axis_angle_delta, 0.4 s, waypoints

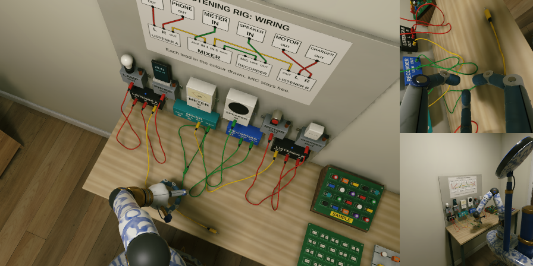R 406 49 95, 46 -56 -69, -29 64 -71, 26, tips 0 -21 133, 18 10 132, -18 10 132. Base. Camera 199 -93 1282, 35 13 -93, 38 -92 1

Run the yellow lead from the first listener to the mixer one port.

position: -4.0 -10.5 -3.1; rotation: 0.27 0.27 -0.92 29.9; gripper: 2.6; thumb: 0.0 0.0 0.0; index: 0.0 0.0 0.0; middle: 0.0 0.0 0.0
